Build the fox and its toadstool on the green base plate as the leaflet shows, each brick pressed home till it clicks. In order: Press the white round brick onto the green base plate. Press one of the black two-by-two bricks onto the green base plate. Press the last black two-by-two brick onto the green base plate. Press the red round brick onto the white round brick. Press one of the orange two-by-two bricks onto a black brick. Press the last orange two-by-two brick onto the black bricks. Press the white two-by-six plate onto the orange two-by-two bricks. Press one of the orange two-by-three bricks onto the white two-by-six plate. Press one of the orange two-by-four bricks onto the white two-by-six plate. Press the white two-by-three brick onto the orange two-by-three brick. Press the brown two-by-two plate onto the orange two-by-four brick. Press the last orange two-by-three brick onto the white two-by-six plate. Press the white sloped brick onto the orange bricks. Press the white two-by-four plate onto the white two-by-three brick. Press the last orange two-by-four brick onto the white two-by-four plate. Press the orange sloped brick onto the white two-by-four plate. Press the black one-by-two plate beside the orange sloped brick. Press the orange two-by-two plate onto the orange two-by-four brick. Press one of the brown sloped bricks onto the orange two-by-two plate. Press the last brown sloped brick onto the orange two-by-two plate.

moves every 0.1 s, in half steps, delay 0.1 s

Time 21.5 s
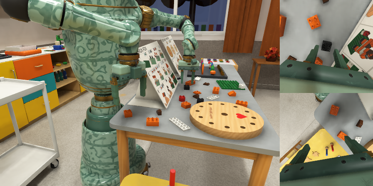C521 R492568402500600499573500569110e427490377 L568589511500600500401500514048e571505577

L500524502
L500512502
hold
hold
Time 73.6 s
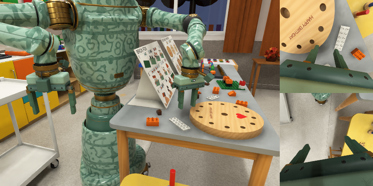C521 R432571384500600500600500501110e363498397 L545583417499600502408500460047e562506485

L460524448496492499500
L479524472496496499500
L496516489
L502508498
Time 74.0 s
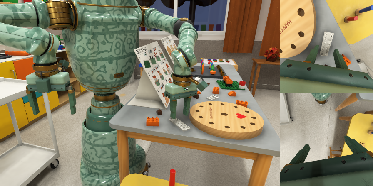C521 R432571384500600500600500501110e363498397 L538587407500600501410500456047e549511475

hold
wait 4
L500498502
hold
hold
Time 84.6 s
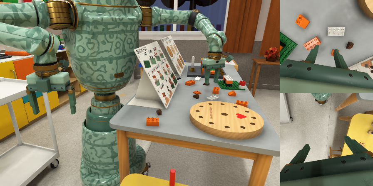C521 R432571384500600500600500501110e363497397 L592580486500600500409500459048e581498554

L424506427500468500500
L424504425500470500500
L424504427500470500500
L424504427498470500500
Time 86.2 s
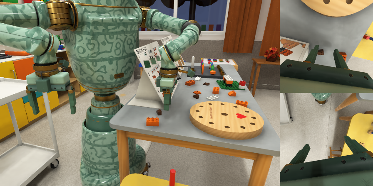C521 R432571384500600500600500501110e363498397 L526585422500600501477501403048e561513486

L434508437498474500500
L448508448498478500500
L469510468498486500500
L488510488
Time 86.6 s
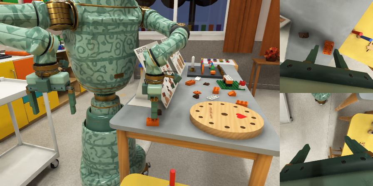C521 R432571384500600500600500501110e363498397 L513587410500600501495501400048e545516473

L498506498
hold
hold
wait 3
L502498502
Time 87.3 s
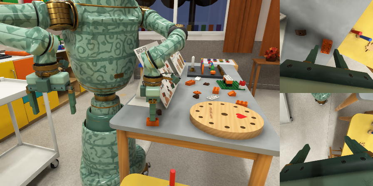C521 R432571384500600500600500501110e362498397 L512588409500600500496500400048e543517472

hold
hold
hold
L500510500
L500520500
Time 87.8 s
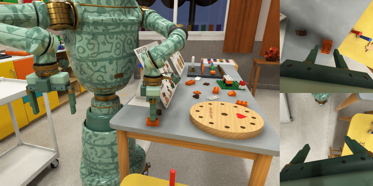C521 R432571384500600500600500501110e362498397 L512588409500600500496500400048e543517472

L500524502500502500500
L500522502
L500516500
L498510500
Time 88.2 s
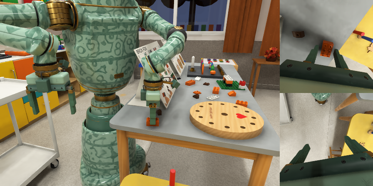C521 R432571384500600500600500501110e363498397 L513593409500600500495500400048e542520473

hold
hold
hold
L502500500500500500460
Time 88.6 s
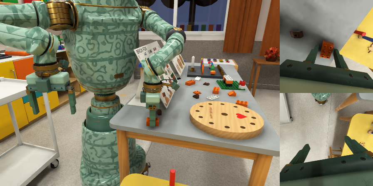C521 R432571384500600500600500501110e363498397 L512594409500600500495500400048e541521473

L500500500500500500460
L500500502500500500469
hold
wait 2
L500480500
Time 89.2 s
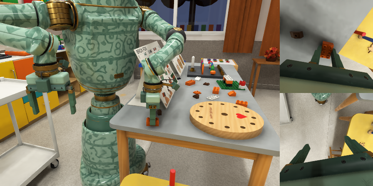C521 R432571384500600500600500501110e363498397 L512594409500600500495500400030e541521473

L504458503
L522440514500508500500
L546434528500520500500
L569452545502528500500
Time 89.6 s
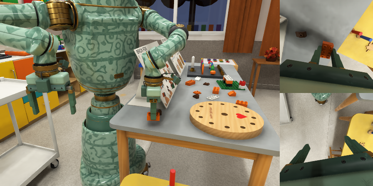C521 R432571384500600500600500501110e363498397 L513589409500600500494500400030e545516474

L586478554502532500500
L593492557502536500500
L595494560502536500500
L593492559502536500500
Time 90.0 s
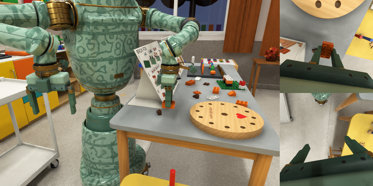C521 R432571384500600500600500501110e362498397 L531580420500600500470500405030e561510485

L593492559500536500500
L593494557500536500500
L593494557502534500500
L593494557502534500500
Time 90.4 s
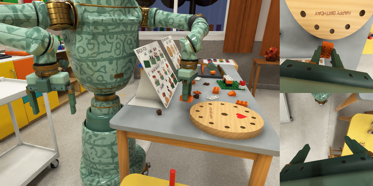C521 R432571384500600500600500501110e362498397 L551579433500600499445500416030e572505500

L593494557500536500500
L593494559500536500500
L591492557500534500500
L581494549500530500500
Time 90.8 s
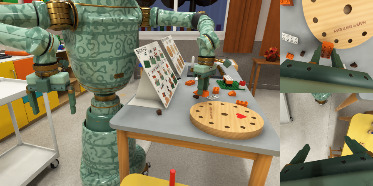C521 R432571384500600500600500501110e362498397 L569578444500600500428500431030e579502514

L566496540500524498500
L542496526500516498500
L522496514500508500500
L507498505500504500500
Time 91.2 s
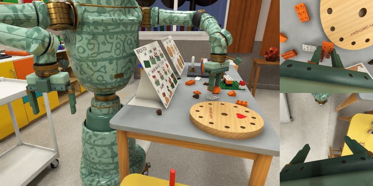C521 R432571384500600500600500501110e362498397 L586577454500600500415500448030e581500523

hold
hold
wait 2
L496500499
hold
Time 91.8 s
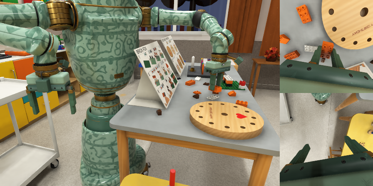C521 R432571384500600500600500501110e363498397 L587577455500600500414500450030e581500523

hold
L500498500
hold
B500500499
B498503498
B495507497
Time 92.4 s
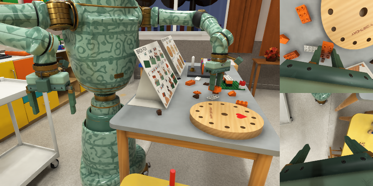C521 R431571384500600500600500501110e362498397 L586577454500600500414500450030e581500523

B491512495
B486518492
B483523490
B480527488
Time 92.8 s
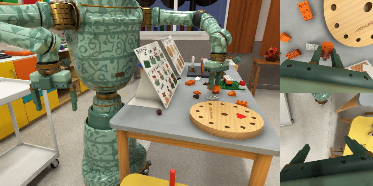C521 R430571392500600500600500499110e362498405 L587577459500600500413500451030e582500527

B476531487
B473535485
B471538483
B469541482
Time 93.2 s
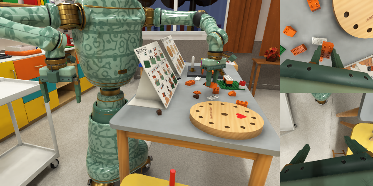C521 R429571410500600500600500495110e361498425 L587576471500600500411500455030e586500538

B468544482
B467546481
B465546480
B465546480
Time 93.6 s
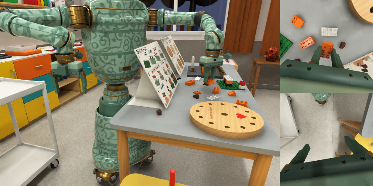C521 R428571434500600500599500489110e360498452 L590577486500600500408500460030e592500553

B466546480
B466545480
B467544481
B469542482
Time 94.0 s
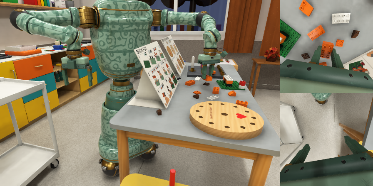C521 R428571460500600500599500483110e361498481 L592577501500600500406500466030e598500568

B471539483
B473536485
B476532486
B479528488
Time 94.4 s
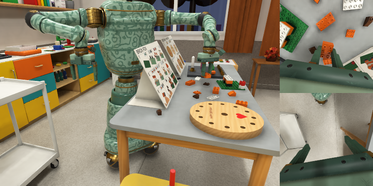C521 R429571481500600500598500479110e364498507 L596577514500600500405500470030e605500581

B482524490
B486519492
B490513494
B494508496
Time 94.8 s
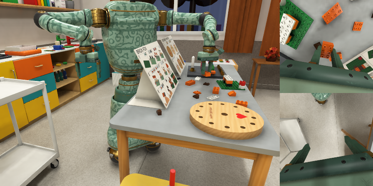C521 R430571493500600500597500476110e366498522 L598576522500600499404500473030e610500589

hold
hold
L502500500
L517498505500506500500
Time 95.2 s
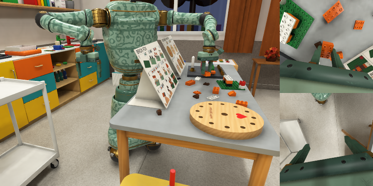C521 R430571495500600500597500475110e367498525 L598577522500600500404500473030e611500590

L540496513500514500500
L572496519500524500500
L595494525500532500500
L605494529500534500500
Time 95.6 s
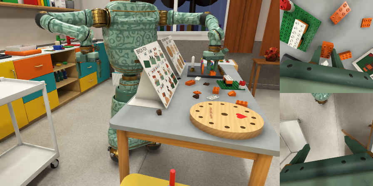C521 R430571494500600500597500475110e367498525 L609576525500600500401500487030e612499593

L605494529500534500500
L593498525500532498500
L576504520500526498500
L545508512500516498500
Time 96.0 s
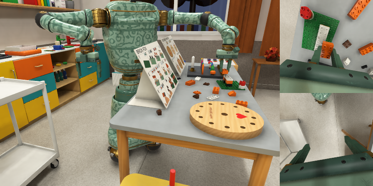C521 R430571494500600500597500475110e367498525 L628575531499600500400499508030e614498598

L517510505
L504506503500502500500
hold
hold
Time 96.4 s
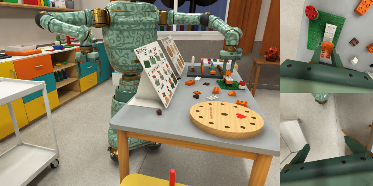C521 R430571494500600500597500475110e367498525 L634577532500600500401500516030e614500598

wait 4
L502500502
hold
hold
hold
L498502498
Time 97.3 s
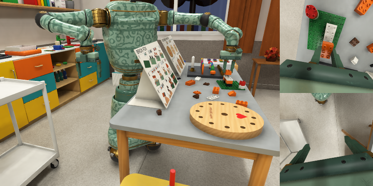C521 R430571494500600500597500475110e367498525 L634577532500600500401500516030e614500598

L499506496
L500510498
L500510500
L498510500
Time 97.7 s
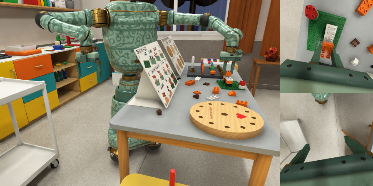C521 R430571494500600500597500475110e367498525 L635579532500600500401500516030e613501597

L498510500
L500516502
L500522502
L500524502
